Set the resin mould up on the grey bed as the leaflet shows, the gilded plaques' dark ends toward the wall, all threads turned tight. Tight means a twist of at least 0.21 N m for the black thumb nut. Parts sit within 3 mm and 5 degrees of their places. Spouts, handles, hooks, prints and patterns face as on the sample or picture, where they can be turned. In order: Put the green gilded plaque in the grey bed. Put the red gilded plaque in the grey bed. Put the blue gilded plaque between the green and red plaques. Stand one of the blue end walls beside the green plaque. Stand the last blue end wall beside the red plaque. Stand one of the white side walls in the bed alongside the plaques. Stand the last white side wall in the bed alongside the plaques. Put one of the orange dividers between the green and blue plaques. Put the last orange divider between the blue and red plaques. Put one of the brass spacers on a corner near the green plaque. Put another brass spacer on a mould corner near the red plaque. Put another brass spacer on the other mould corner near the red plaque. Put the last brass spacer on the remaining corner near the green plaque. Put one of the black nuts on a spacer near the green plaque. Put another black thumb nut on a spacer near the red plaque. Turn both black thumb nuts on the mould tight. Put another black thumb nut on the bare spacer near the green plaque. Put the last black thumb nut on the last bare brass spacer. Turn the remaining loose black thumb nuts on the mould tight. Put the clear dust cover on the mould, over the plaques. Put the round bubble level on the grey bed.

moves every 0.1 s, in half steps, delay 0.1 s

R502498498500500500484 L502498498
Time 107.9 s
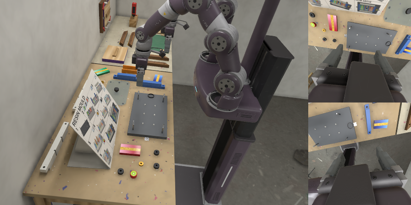C538 R537648565500600500507500600094e581539544 L505657490500600499507501600094e548552466

R501504504
R499512514
R497530532
R493548552
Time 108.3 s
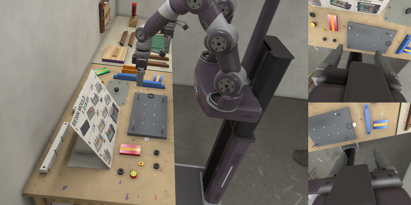C538 R537650568500600499507501600078e579540545 L505657490500600499507501600094e548552466

R491566572
R488578585
R488584594
R488586596
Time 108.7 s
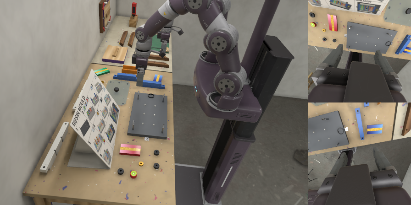C538 R534666584501600498507502600078e566548558 L505657490500600499507501600094e548552466

R489580588
R492568576
R494550556
R496532536
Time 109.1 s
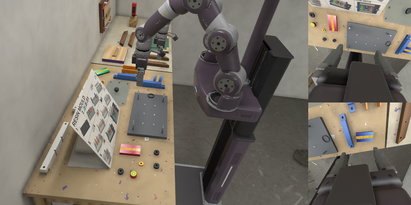C538 R532683602501600498507502600078e557562576 L505657490500600499507501600094e548552466

R498516518
R501504506
hold
hold
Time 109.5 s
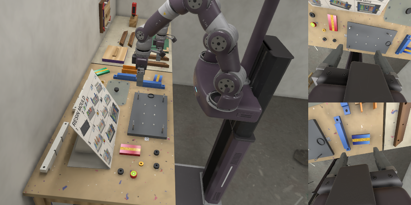C538 R531686606500600499507501600078e555567580 L505657490500600499507501600094e548552466

hold
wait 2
R503494495
hold
hold
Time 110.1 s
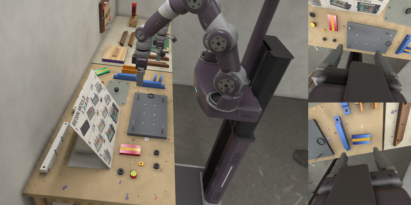C538 R531686606500600500507500600078e555567580 L505657490500600499507501600094e548552466

hold
hold
B501498504
B503493515
B505485529
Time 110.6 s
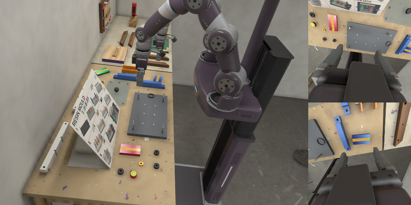C538 R531686605500600500507500600078e555567580 L505657490500600499507501600094e548552466

B508478543
B511472554
B514468563
B515466569
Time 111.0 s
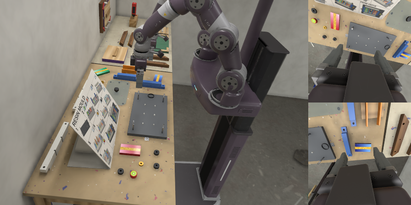C538 R515685604500600500495500600078e541567582 L502657486500600499495501600094e548552468

B515465572
B515465572
B514466568
B513469561
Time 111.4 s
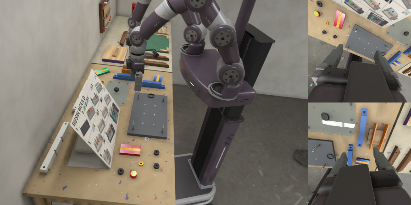C538 R485686597500600500474500596078e517567581 L499657480500600499474501596094e548552471

B511474552
B508480541
B505487527
B502494512
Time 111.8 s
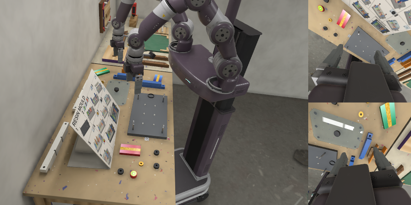C538 R465686588501600500458501591078e499567577 L497657474501600499458501591094e547552473

hold
hold
hold
hold
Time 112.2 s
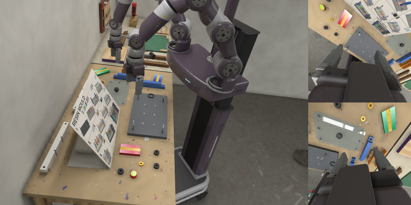C538 R463685586500600500456500590078e496567576 L498657473500600499456501590094e548551474

R494506507 L500506498500492500484
R489514514500498500500 L502514492500484500500
R478526526500496500500 L503526484500470500500
R465540538500494500500 L505538478500454500500
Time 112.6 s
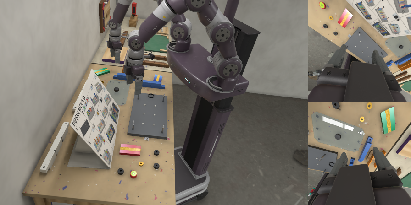C538 R462687588501600500456501590078e495569578 L497658473501600499451501587078e546552473

R452554551502490502500 L504550472500440502500
R444564562502488502500 L503558468500430502500
R441568567502486502500 L503562466500426500500
R441570565502486502500 L503562466500424500500
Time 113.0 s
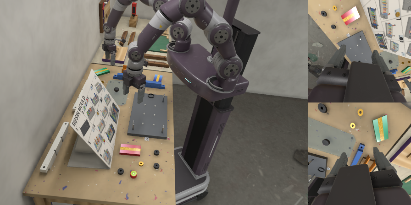C538 R451699599501600499450501587078e488583585 L498669467501600499419501559078e541558470

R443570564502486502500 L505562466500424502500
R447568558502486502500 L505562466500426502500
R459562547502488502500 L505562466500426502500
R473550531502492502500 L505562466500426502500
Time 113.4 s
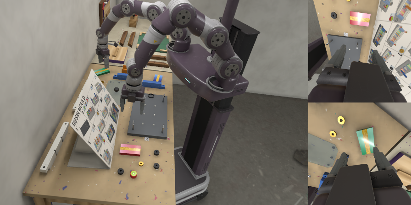C538 R439715612501600499441501581078e482606592 L498683460501600500400501505078e534567465

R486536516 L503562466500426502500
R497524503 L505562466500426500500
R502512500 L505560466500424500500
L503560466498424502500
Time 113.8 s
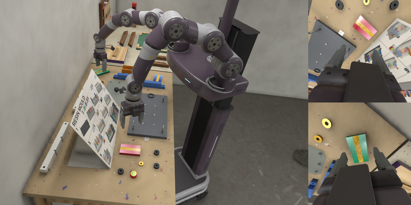C538 R435724616501600499438501578078e482620594 L498697453501600500413501451078e528578459

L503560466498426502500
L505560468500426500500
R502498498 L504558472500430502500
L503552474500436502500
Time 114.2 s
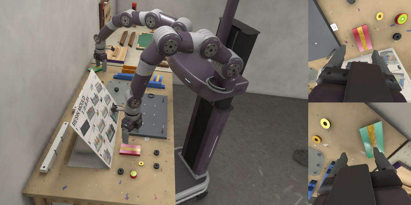C538 R435725616500600500438500578078e482620594 L499711446501600500454501411078e524590453

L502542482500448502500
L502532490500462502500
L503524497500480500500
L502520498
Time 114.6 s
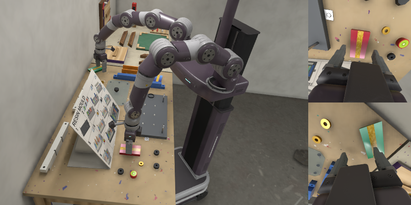C538 R435725616500600500438500578078e482621594 L499721442500600500493500400078e523599450

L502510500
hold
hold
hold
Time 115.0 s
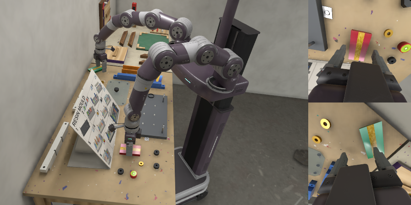C538 R435725616500600500438500578078e482621594 L499724442500600500495500400078e522602450

L502500498
R504496499500498500500
R514494503 L504496499500508500500
R525492509500496500500 L504494499500518502500
R539494517500494500500 L506492499500532502500
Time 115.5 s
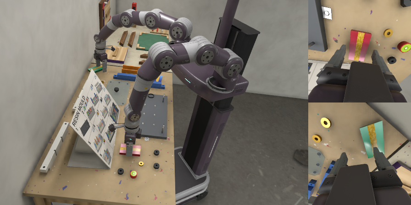C538 R436725617500600500437500578078e482619594 L499724442501600500493500400078e522601449

R548496523500494500500 L508488500500546500500
R543500519500494500500 L510484500500560500500
R532502513 L513484499500572500500
R517500506 L513488499500576500500
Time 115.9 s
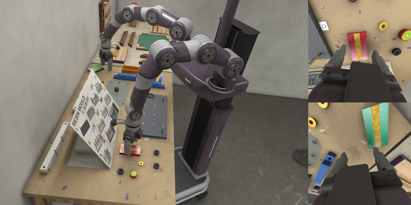C538 R444725621500600499434500575078e485614598 L500722442500600500460500408078e523599449

L513488499500576500500
L515490499500576500500
L514492501500576500500
L514494501500576500500
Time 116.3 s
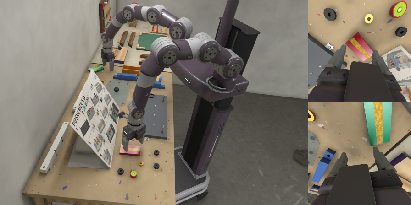C538 R446725622500600500433500575078e485614599 L503719442500600500416500445078e524596449

L515494499500578500500
L515496499500576500500
L515498499500576500500
L515500499500576500500
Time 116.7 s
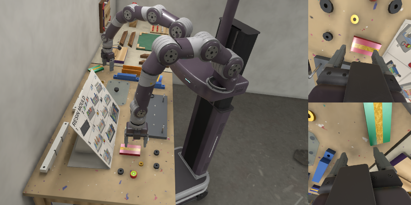C538 R446725622500600500434500575078e485614599 L505718442500600500400500500078e525595449

L515502499500576500500
L515504499500576502500
L515506499500576502500
L512508501498576500500
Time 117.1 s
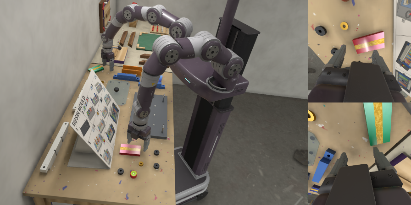C538 R446725622500600500434500575078e485614599 L508719442500600500417500555078e526595449

L512508501498578500500
L515510499500576500500
L513510499500574500500
L510510500500566500500
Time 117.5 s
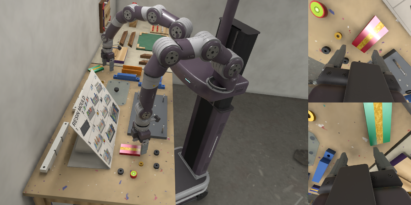C538 R446725622500600500434500575078e485614599 L510721443500600500461500592078e526596448

L510508500500556500500
L508506500500538500500
L506504499500522500500
L504500499500510500500
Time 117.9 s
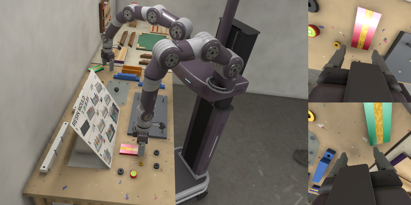C538 R446725622500600500434500575078e485614599 L512723443500600500502500600078e526598448

Le488500499
hold
hold
B501500500
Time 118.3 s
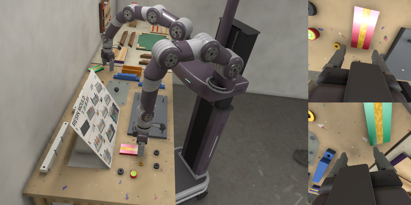C538 R446725622500600500434500575078e485614599 L512723443500600500506500600078e525598447

B509496502
B521489504
L496502499 B530484505
R492506500 B529484505
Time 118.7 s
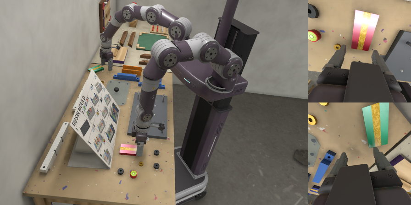C538 R442724621499600500433500574078e480614598 L509723442499600500506500600078e521598447

B519490503
hold
hold
L517494497500500502500
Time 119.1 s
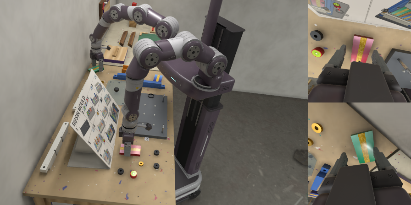C538 R428726620501600500432501574078e470613598 L497724442501600500505500600078e512598447

hold
hold
hold
hold
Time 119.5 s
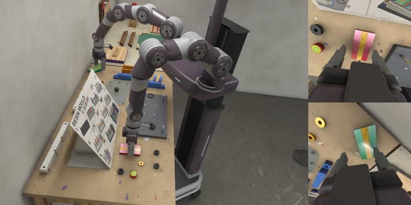C538 R431725620500600500432500574078e470614598 L500724442500600500505500600078e512598447

hold
hold
hold
R487502503500496500500 L501506504
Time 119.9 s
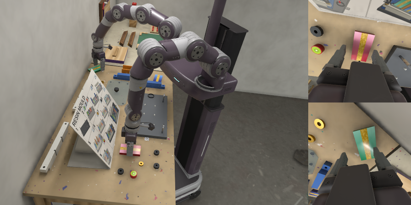C538 R431725620500600500432500574078e470614598 L500724442500600500505500600078e512598447

R474508509500492500500 L500512508
R473514511502492500500 L503520507
R480518508502494502500 L503524503
R489520504 L504522501
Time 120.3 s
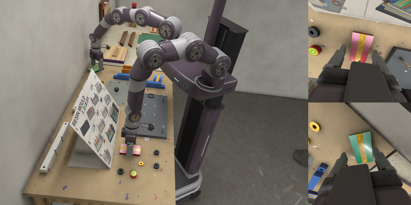C538 R426727622501600500429500571078e470620597 L499726443500600500505500600078e511601448

R498520500500500500460 L504516499502500500460
R502514498500500500460 L504508499502500500460
R502504498502500502460 L502500498500500502460
R502502500500500502490 L500498500500500502490
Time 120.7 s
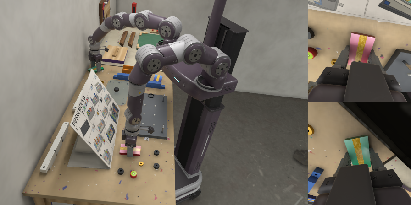C538 R424731622500600500428500570055e470627597 L500730443500600500505500600055e511604447

R502500500500500500490 L500498500500500500490
R502492500500500500490 L500488500500500500490
R503480497500498502500 L502474498500504500500
R511470488500488502500 L506464499500518500500
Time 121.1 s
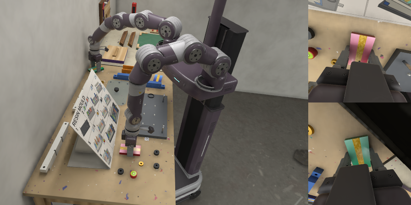C538 R424731622500600500428500570055e470626597 L499729443500600500505500600055e511603447

R520468474500474500500 L513456499500534500500
R536466446500462500500 L525442497500552500500
R554464422500456500500 L534428495500566500500
R565466406500452500500 L540422494500574500500
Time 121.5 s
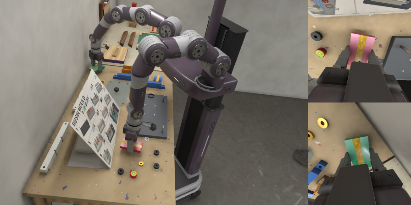C538 R428725616499600500417499556055e469613595 L502719443500600500529500596055e513594447

R571470399498452498500 L544420493500578498500e541422499
R572474395498454498500 L544418493500580498500e551424501
R572476395498454498500 L544418495500578498500
R572480395498456498500 L540428496500568498500
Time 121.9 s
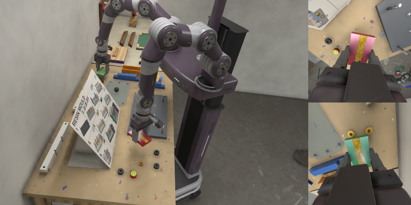C538 R442718595499600501403499524055e470596585 L511702442499600499577501564055e522576447

R572482393498456500500 L534440495500558500500
R572486393498456500500 L524458495500540500500
R574488393500458498500 L515474497500524498500
R574492393500458498500 L508488500500512498500
